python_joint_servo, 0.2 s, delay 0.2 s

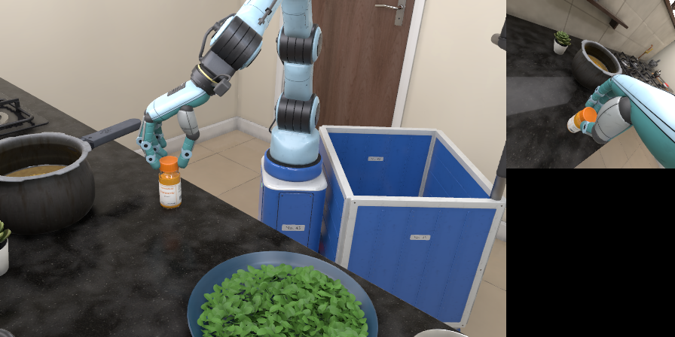R joints -71 15 10 81 -39 64 86, 582 622 104, 1 3 -100, 100 0 1, 29, tips 18 34 147, 25 82 149, 4 81 149, -15 74 145, -33 76 130. Camera 463 1491 541, -5 -89 -46, -100 3 4
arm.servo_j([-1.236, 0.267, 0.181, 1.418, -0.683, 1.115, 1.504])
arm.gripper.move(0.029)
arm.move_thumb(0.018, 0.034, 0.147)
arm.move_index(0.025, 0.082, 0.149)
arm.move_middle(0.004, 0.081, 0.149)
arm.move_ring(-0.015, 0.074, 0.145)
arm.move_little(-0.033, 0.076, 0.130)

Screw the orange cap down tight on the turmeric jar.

arm.servo_j([-1.256, 0.440, 0.148, 1.231, -0.636, 1.490, 1.872])
arm.gripper.move(0.015)
arm.move_thumb(0.024, 0.081, 0.124)
arm.move_index(0.024, 0.050, 0.138)
arm.move_middle(0.005, 0.065, 0.144)
arm.move_little(-0.032, 0.077, 0.130)
